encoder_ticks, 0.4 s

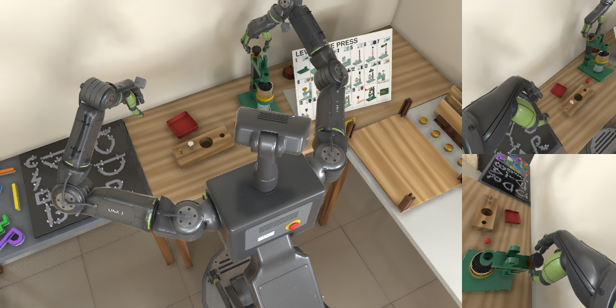R joints 95 36 -59 49 100 -93 -48, 603 -265 284, 2 1 -100, 42 91 2, 43, tips 15 18 124, 24 76 125, 7 76 125, -10 40 66, -21 39 60. L joints 103 56 -45 105 100 -103 44, 399 225 411, -6 -25 -97, -96 26 -1, 35, tips 16 -21 125, 21 -72 125, 5 -72 125, -13 -72 122, -27 -75 109. Torso joints 335. Base. Camera -429 274 1309, 52 -21 -83, -41 -91 -3
3132,2457,1377,2608,3182,987,1505,43,15,18,124,24,76,125,7,76,125,-10,40,66,-21,39,60,3214,2689,1537,3243,3183,874,2551,35,16,-21,125,21,-72,125,5,-72,125,-13,-72,122,-27,-75,109,335,0,0,2048

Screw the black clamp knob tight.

3131,2457,1376,2610,3177,992,1516,33,15,23,124,24,71,125,7,71,125,-10,40,65,-21,39,60,3214,2689,1537,3243,3183,874,2551,36,16,-21,125,21,-73,125,4,-72,125,-13,-72,122,-27,-75,109,335,0,0,2048
